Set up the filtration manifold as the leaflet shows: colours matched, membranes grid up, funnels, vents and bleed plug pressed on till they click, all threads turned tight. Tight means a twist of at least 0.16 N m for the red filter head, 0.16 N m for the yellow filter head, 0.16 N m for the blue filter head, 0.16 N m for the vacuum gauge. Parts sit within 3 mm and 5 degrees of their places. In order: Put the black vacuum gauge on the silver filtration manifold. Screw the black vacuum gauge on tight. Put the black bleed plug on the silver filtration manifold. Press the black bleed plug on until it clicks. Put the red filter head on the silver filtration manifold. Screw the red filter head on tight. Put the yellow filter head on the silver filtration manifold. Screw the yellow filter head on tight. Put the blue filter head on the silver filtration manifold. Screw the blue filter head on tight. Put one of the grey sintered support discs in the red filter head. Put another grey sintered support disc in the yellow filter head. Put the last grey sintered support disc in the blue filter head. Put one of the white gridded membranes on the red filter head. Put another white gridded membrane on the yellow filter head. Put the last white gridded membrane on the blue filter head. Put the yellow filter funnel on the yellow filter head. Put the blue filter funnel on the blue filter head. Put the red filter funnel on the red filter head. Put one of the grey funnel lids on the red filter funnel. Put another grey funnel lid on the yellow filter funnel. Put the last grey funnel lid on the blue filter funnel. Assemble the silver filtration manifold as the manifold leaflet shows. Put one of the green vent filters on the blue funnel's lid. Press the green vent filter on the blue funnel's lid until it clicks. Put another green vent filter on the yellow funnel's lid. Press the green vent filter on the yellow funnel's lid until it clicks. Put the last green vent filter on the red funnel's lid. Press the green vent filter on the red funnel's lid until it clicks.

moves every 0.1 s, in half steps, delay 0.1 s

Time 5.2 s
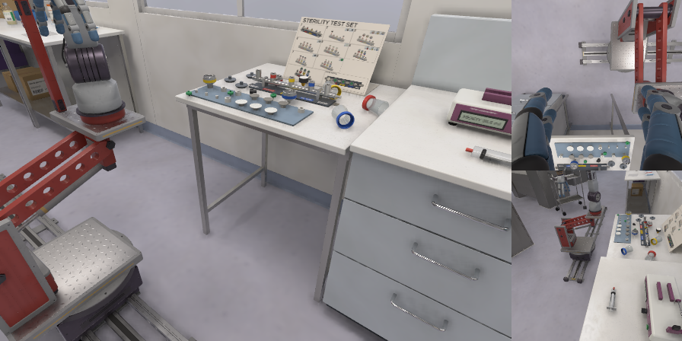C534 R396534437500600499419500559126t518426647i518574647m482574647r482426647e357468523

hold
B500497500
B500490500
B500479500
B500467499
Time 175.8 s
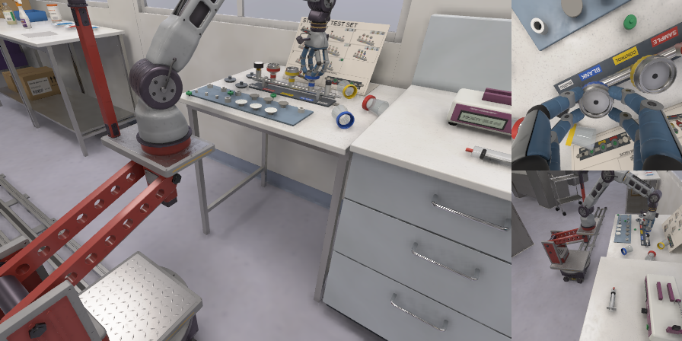C534 R559589563499600501452499588035t519474646i518525646m482525647r482473646e486493514

R500500500500594500500
R500500500498622500500
R500500500498630500500t499510497i500484495m500483494r500518495
R500500500498630500500t499511496i500482494m500481493r500520494
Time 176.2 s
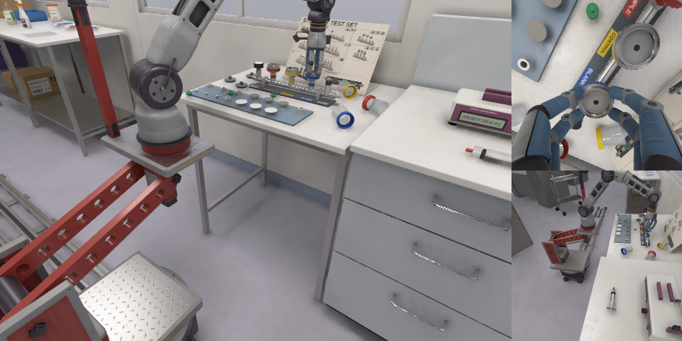C534 R560589563501600501535499594035t519474646i518525646m482525647r482473646e485493514

R500500500500630500500t499513496i500481493m500480493r500521493
R500500500500628502500
R500500500500630502500
R500500500498630500500
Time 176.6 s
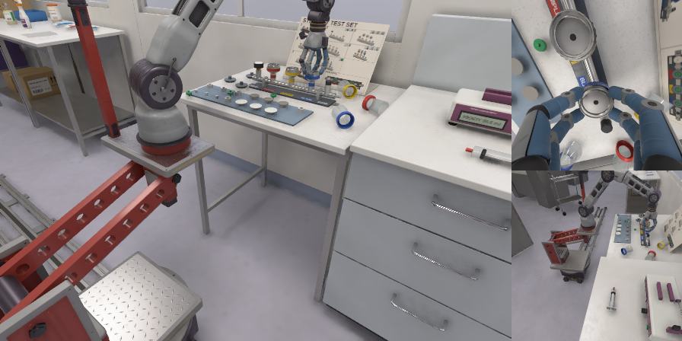C534 R560589563501600501591499542034t519474646i518525646m482525646r482473646e485493514

R500500500498630500500
R500500500500628500500
R500500500500628502500
R500500500500630502500
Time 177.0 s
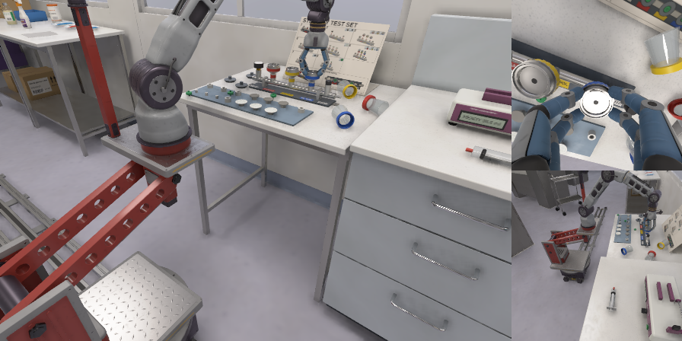C534 R560589563501600499590498456034t519474646i518525646m482525646r482473646e485493514

R500500500500630500500
R500500500498630500500
R500500500498628500500
R500500500500628500500
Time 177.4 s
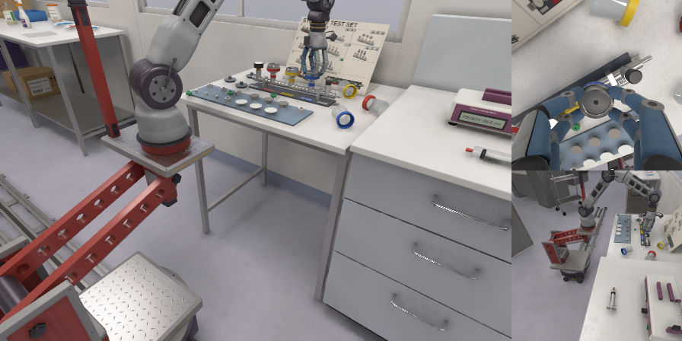C534 R560589563500600498522498402034t519474646i518525646m482525647r482473646e486493515

R500500500500630500500
R500500500498630500500
R500500500498622500500
R500500500500580500500
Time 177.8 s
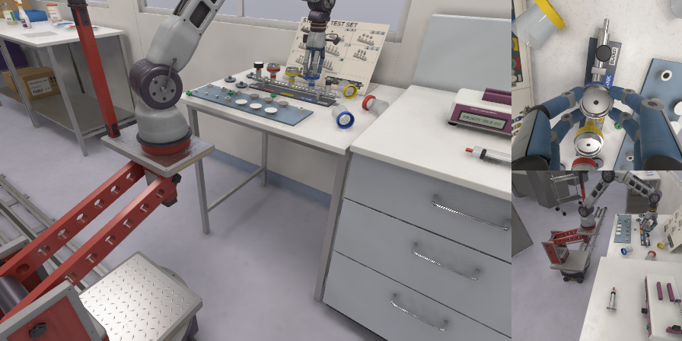C534 R559589563499600499432499426034t519475646i518525646m482525647r482473646e486493514

R500500500500534500500
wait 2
Rt500509498i500485496m500484495r500516496
Rt500503499i500495499m500495499r500505499
Rt500499500i500501500m500501500r500499500
hold
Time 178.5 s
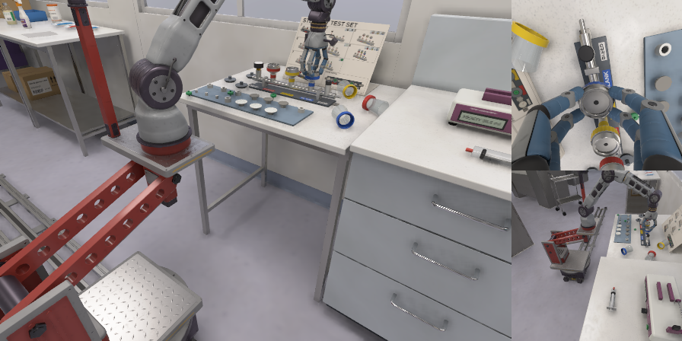C534 R559589563499600499428499431037t519473646i518526646m482526647r482472646e486493514

Rt500499500i500501500m500501500r500499500
Rt500499500i500501500m500501500r500499500
Rt500497500i500503500m500503500r500497500
Rt500495500i500505500m500505500r500495500
Rt500496500i500504500
Rt500498500i500503500m500504500r500498500
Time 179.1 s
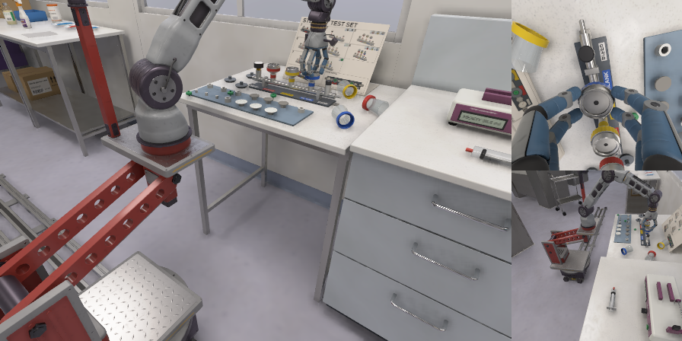C534 R559589563499600499428499431046t519468646i518531646m482531647r482468646e486493514

R500500500500492500500m500502500
R500500502500450500500t499500500
R500500502500404500500
R500500502502378500500
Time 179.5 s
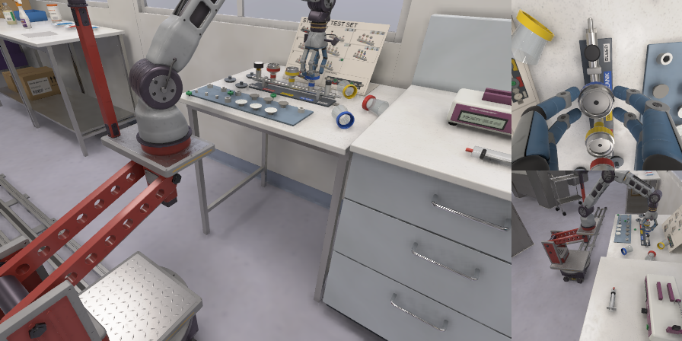C534 R559589563500600499463499407048t518468646i518532646m482532647r482467646e486494515

R500500500502372500500
R500498500502370500500
R498500500500370500500
R500500500500372500500
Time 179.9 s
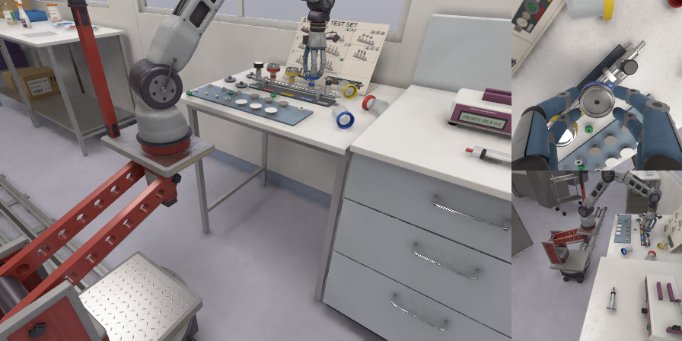C534 R559589563501600499549498413048t518468646i518532646m482532647r482467646e486493515

R500500500502372500500
R500500498502370500500
R500500498502370500500
R500502500502372500500
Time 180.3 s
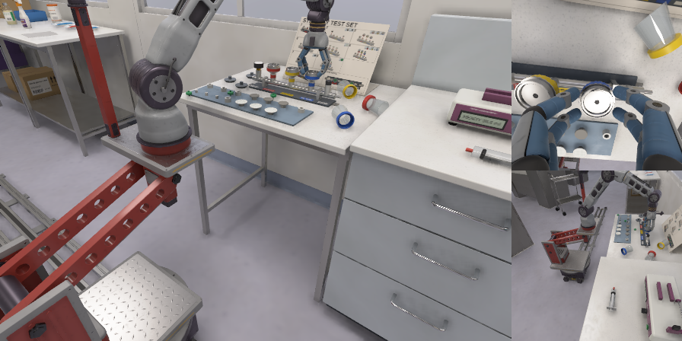C534 R559589563501600500599499484048t518468646i518532646m482532647r482467646e485493514

R500500500502372500500
R500500500500370500500
R500500500500370500500
R500500502502370500500
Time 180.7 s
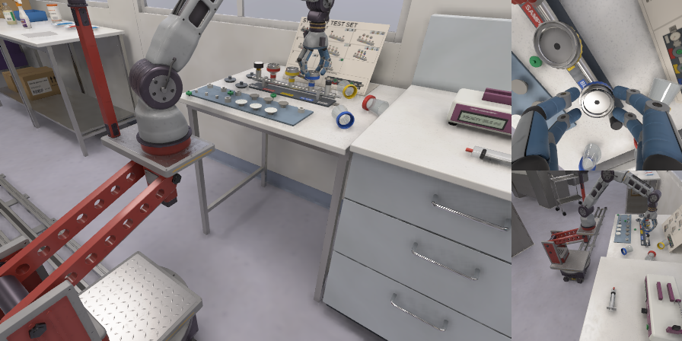C534 R559589563501600500581499558048t518468646i518532646m482532647r482467646e485493514

R500500500502372500500
R500500500502372500500
R500500500500370500500
R500500500500370500500
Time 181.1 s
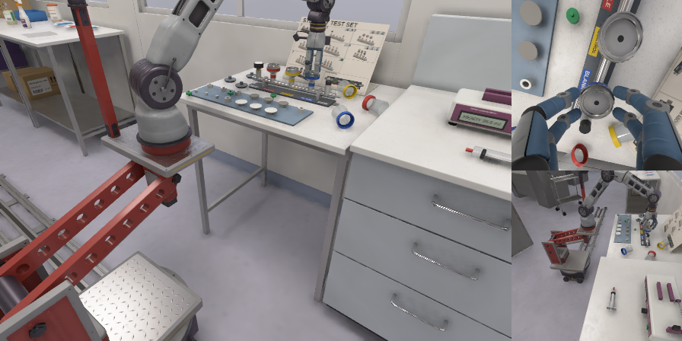C534 R559589563500600501506499600048t518468646i518532646m482532647r482467646e486493514

R500500500500378500500
R500500500500420500500
hold
hold
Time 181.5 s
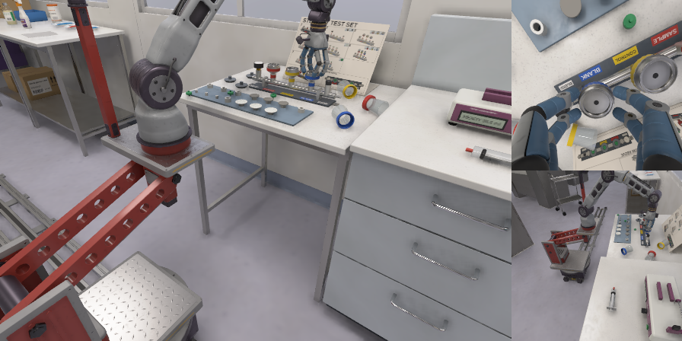C534 R559589563500600501450499587048t518468646i518532646m482532647r482467646e486493514

hold
Rt500503500i500497500m500496499r500503500
Rt500504500i500495500m500494499r500505500
Rt500504500m500495500
Rt500504500i500495500m500496500r500505500
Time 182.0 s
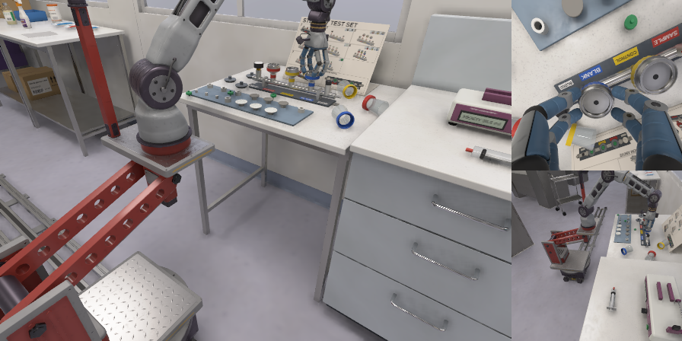C534 R559589563500600501451499587041t518471646i518528646m482528646r482471646e486493514

Rt500504500i500495500m500496500r500505500
Rt500501500i500495500m500495500
Ri500499500m500499500r500501500
Rt500507498i500489497m500489497r500511497
Rt500515496i500480493m500480493r500521493
Rt500519494i500474490m500474490r500528490
R500500500500526500500
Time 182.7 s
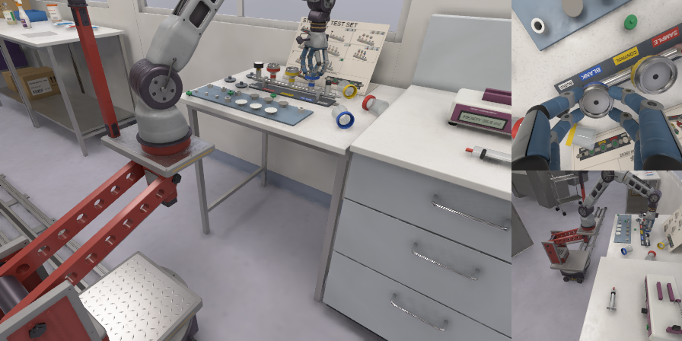C534 R559589563500600501451499587034t518475646i518525646m482525646r482473647e486493514

R500500500500572500500
R500500502500610500500m500474490r500527490
R500500502500626500500
R500500502498628500500
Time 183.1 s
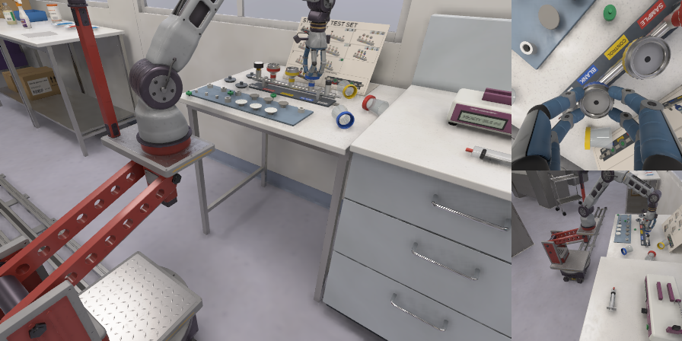C534 R559589563500600501512499599034t519475646i518525646m482525646r482473647e485493514

R500500502498628500500
R500500502500628500500
R500500502500628500500
R500500502500628502500
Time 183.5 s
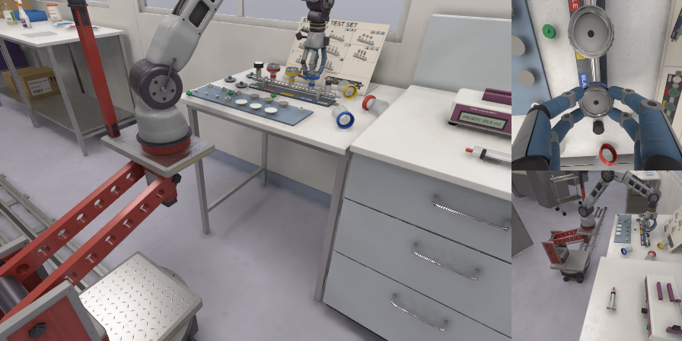C534 R560589563502600501578498563034t519475646i518525646m482525646r482473647e485492514

R502500502498628502500
R502500502498628502500
R500500502498628500500
R500500502500628500500
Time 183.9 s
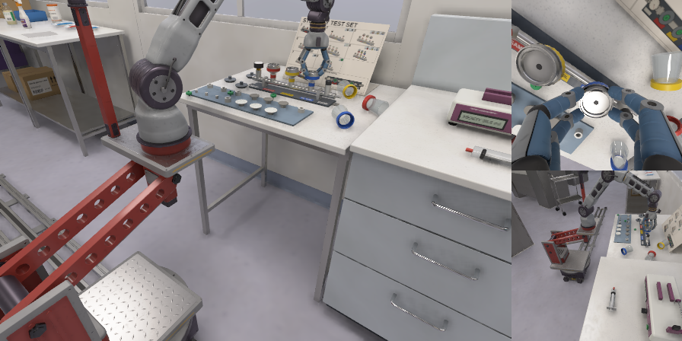C534 R560589563501600499598498479034t519475646i518525646m482525646r482473647e485493514

R500500502500628500500
R502500502500628502500
R502500502500628500500
R502500502500628500500
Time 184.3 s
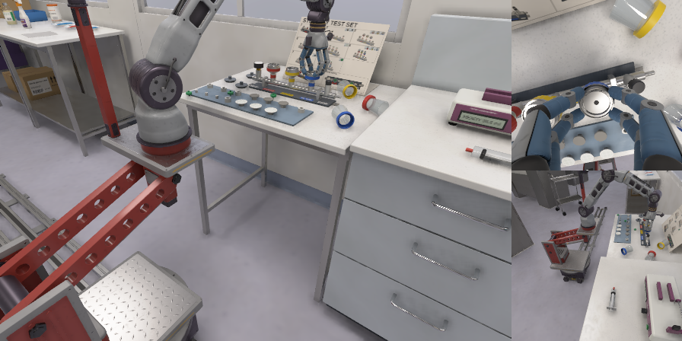C534 R560589563501600498536498407033t519475646i518525646m482525646r482473647e486493515

R500500502500628500500
R500500500500602500500
R500500500500556500500
hold
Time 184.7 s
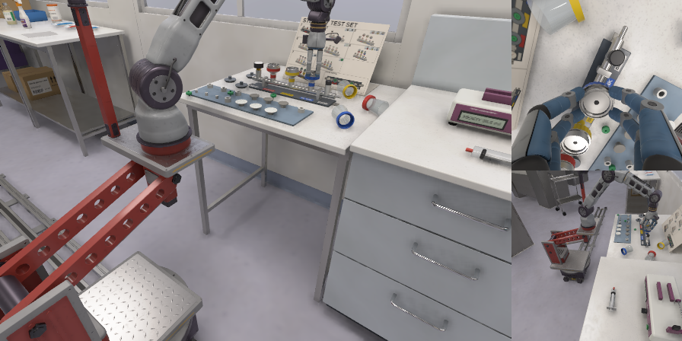C534 R560589563500600499472499404033t519476646i518525647m482525647r482474647e486493515

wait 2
Rt500514495i500476491m500477491r500524491
Rt500504498i500489496m500489496r500511496
Rt500493500i500504499m500504499r500497499
Rt500490501i500510500m500510500r500491500
R502500502t500489501i500512500m500511500r500490500
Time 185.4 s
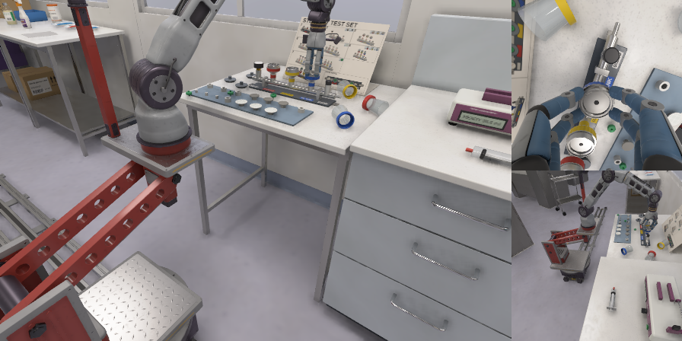C534 R560590563500600499470499405041t519470646i518528646m482528646r482471646e486494515

Rt500494501m500509501
Ri500504500m500503500r500497500
Ri500500501
Ri500499500m500499500
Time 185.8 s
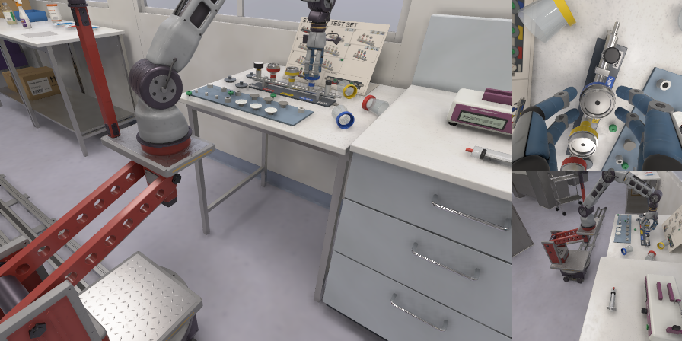C534 R560590563500600499469499405055t519464647i518535646m482535647r482464646e486494515

Ri500499500
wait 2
Rt500499501i500502501m500502501r500499501
Rt500489503i500511503m500511503r500489503
Rt500477503i500525503m500525503r500476503
Rt500466499i500532500m500532500r500468500
Rt500471497i500528497m500528497r500472497
Rt500484497
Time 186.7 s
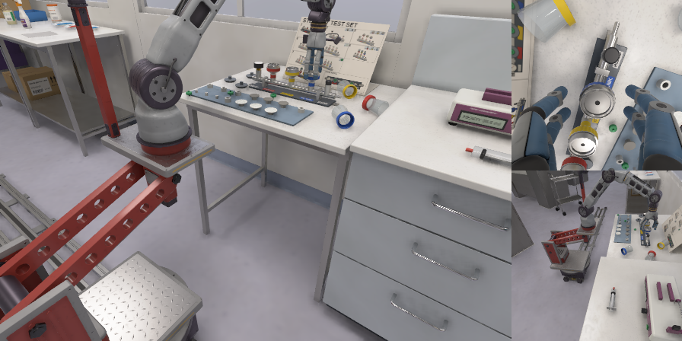C534 R560590563500600499469499405110t519436649i518562649m482562650r482438649e486494515

Rt500494498i500508498m500508498r500492498
hold
hold
R484478498500504500500t500508500i500496500m500496500r500505500
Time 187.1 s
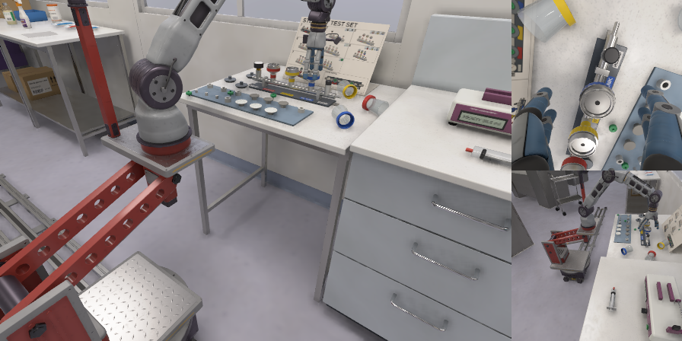C534 R560590563500600499469499405126t519426647i518574647m482574647r482426646e486494515

R462456495500506500500t500512500i500492500m500492500r500508500
R428444492502508500500t500512500i500489500m500490500r500511500
R401456488500510500500t500509500i500489500m500489500r500510500
R375472485500510500500t500506500i500489500m500489500r500511500
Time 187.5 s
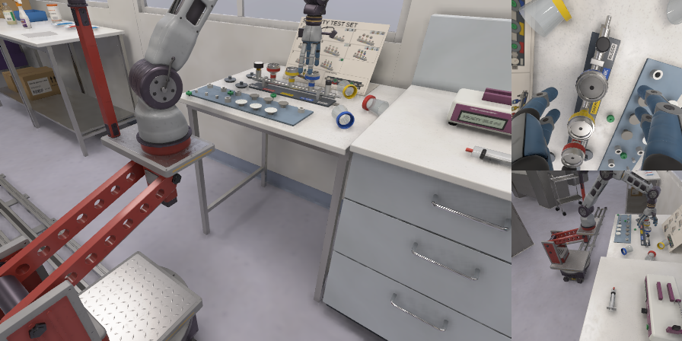C534 R550582562500600499465499406111t519438647i518565647m482565647r482436647e475485510

R363494483500510500500t500505500i500489500m500489500r500511500
R361518483500508502500t500504500i500489500m500489500r500512500
R365536483500508502500t500505500i500489500m500489500r500511500
R377554485500508502500t500506500i500489497m500489498r500512496
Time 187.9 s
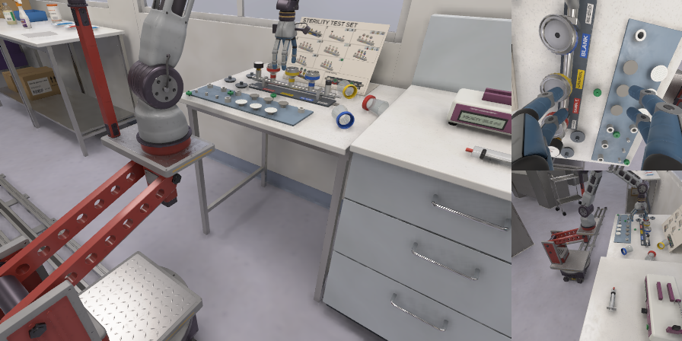C534 R523582559500600499459500409091t519445647i518552647m482552647r482449647e458475503

R391560487500508500500t500508500i500489493m500489494r500512492
R415560490500508500500t500508500i500489489m500489489r500512488
R438550493500508500500t500508497i500490486m500489486r500510487
R466532495502506502500t500509493i500496493m500496493r500503493
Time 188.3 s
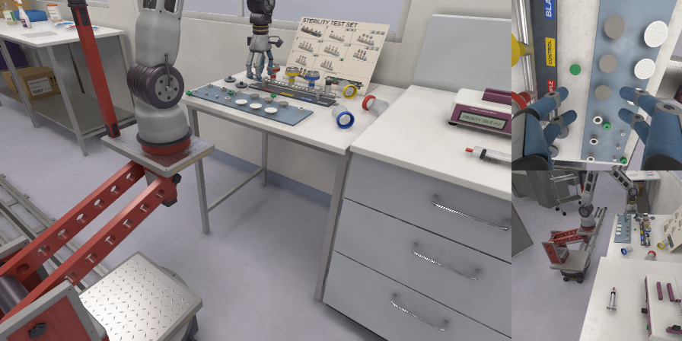C534 R503593556501600500454500411067t519454647i518537639m482537639r482465637e451473501

Rt500509490i500496494m500496493r500502495
Rt500509489m500498497
Rt500504494
Rt500502495
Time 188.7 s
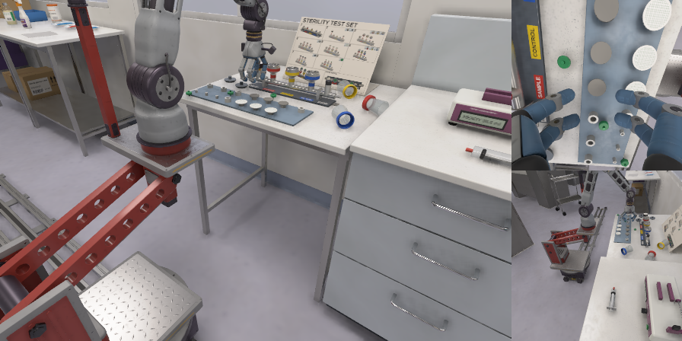C534 R500596556500600500452500412050t519465636i518531631m482532631r482468631e451473501

Rt500502496
Rt500503499i500499500m500499500r500502500
Rt500504501i500493498m500493498r500507498
Rt500501499i500501500m500501500r500500501
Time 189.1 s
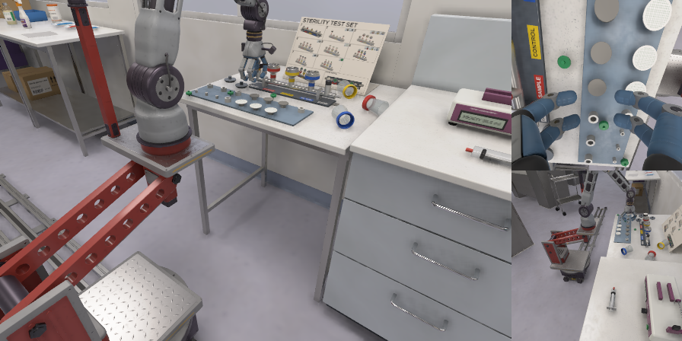C534 R500596556500600500452500412047t519468632i518531631m482531631r482469630e451473501

Ri500502500m500502500r500498500
Ri500504501m500504501
Rr500498500
hold
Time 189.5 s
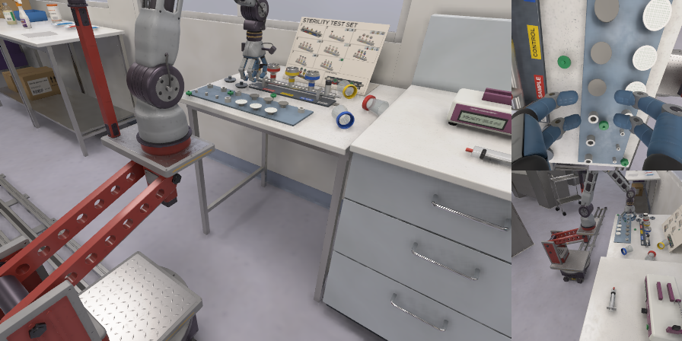C534 R500596556500600500452500412047t519468631i518531630m482531631r482468630e451473501

R500506500t500501500i500498500m500498500r500502500
R500528498t500504500i500496500m500496500r500505500
R503554496498500500500
R503570496t500502500i500499500m500499500r500501500
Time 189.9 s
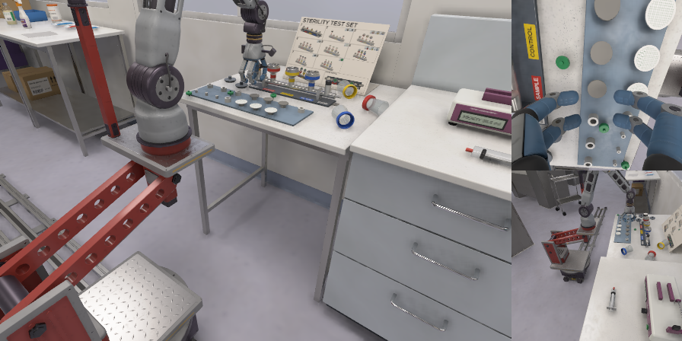C534 R500601555500600500452500412041t519471631i518529630m482529631r482472630e454474504

R502572498t500503499i500496499m500496499r500503499
R500560498t500501500i500499500m500499500r500501500
R500542500i500497499m500497499r500503499
R500520500i500500501m500500501r500500501
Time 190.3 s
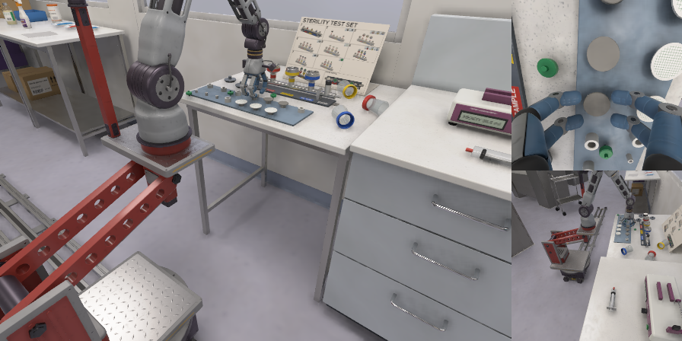C534 R500614555500600500452499412037t519473631i518526630m482526630r482474630e459478510

R500508500
hold
hold
R498498500
R498496500
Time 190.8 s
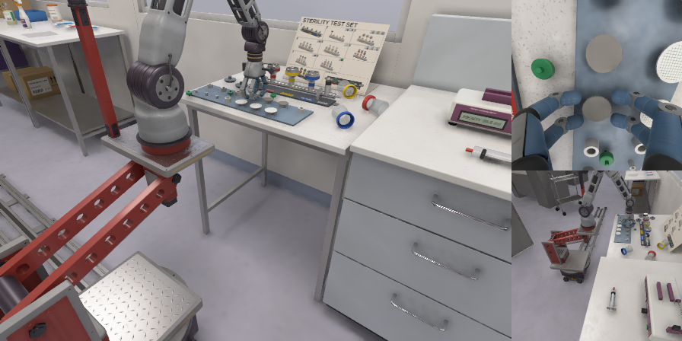C534 R500614555500600500452500412038t519473631i518527631m482527631r482473631e460478511

R498496500
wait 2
Rt500502500i500498500m500498500r500502500
Rt500505500i500495500m500494500r500505500
Ri500495500r500505500
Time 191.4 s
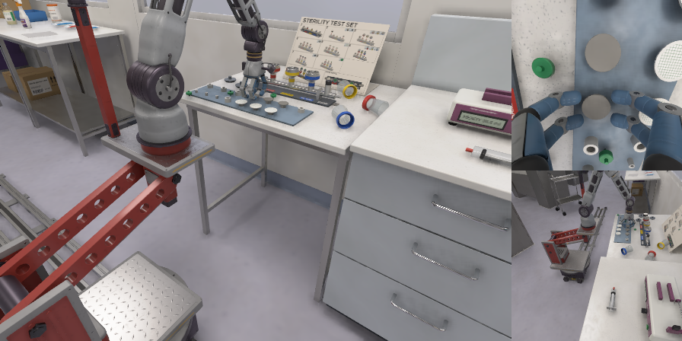C534 R500613555500600500452500412036t519474631i518526631m482526631r482474631e459478510

Rt500504500i500495500m500494500r500505500
Ri500495500m500494500r500505500
Rt500502500i500495500m500494500r500505500
Rt500502500i500495500m500494500r500505500
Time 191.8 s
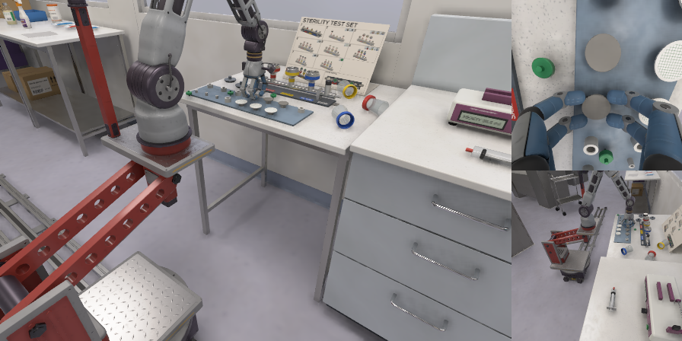C534 R500613555500600500452500412025t519479631i518519631m482518631r482481631e459478510

Rt500503500i500500499m500494500r500501500
Rt500500499i500498498m500498498r500502498
Rt500502498i500494497m500495497r500506497
Rt500503498i500492497m500494496r500508496
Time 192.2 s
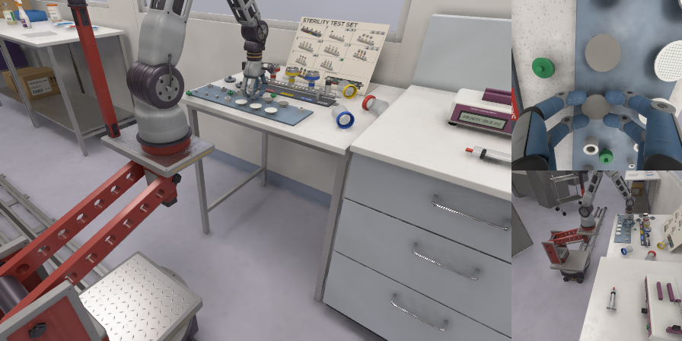C534 R500613555500600500452500412023t519479630i518518630m482516631r482482630e459478510

Ri500494498r500507497
Rt500502499i500496499m500497498r500505498
Rr500504499
hold
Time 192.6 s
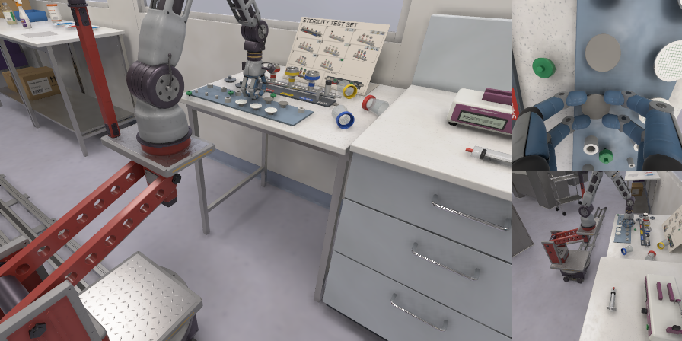C534 R500613555500600500452500412020t519480630i518517630m482515630r482483630e459478510

hold
R502478502
R505452509
R515426526
R526420546
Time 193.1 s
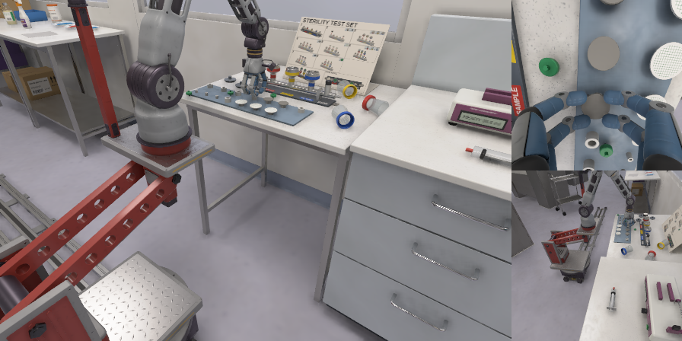C534 R501605557500600500452500412020t519480630i518517630m482515630r482483630e456476507

R537416566
R546420579
R548432588
R550446590
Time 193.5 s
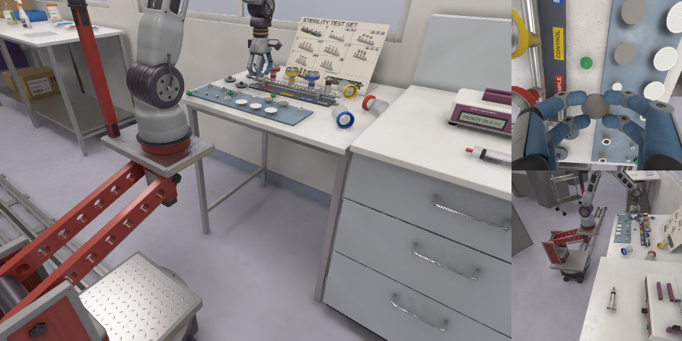C534 R509591570500600500452500412020t519480630i518517630m482515630r482483630e458478511

R548464589
R547480583
R537508566
R526526544
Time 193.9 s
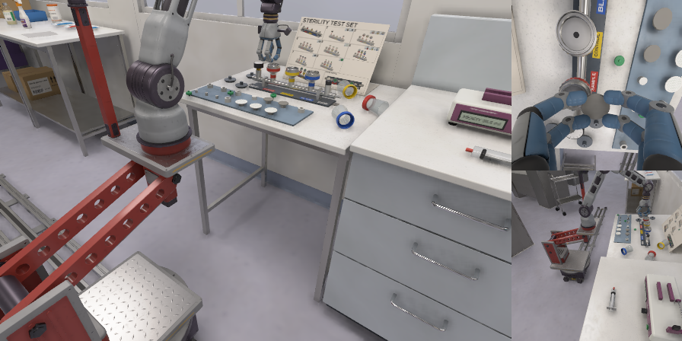C534 R519585588500600499452499412020t519480630i518517630m482515630r482483630e465485521

R513524522
hold
R500500502
hold
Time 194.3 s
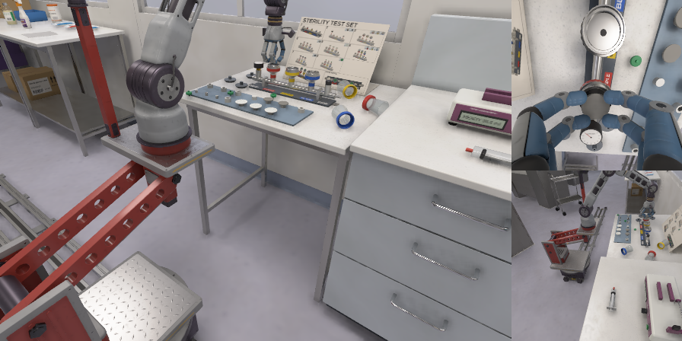C534 R521588591500600500452500412020t519480630i518517630m482515630r482483630e467487524

hold
R500506498
R502510498
R502512498
R502510500
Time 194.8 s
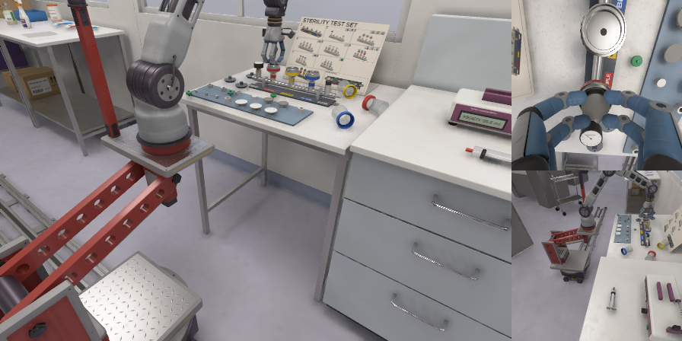C534 R521590591500600500452500412020t519480630i518517630m482515630r482483630e467488524

R500506500
hold
hold
hold
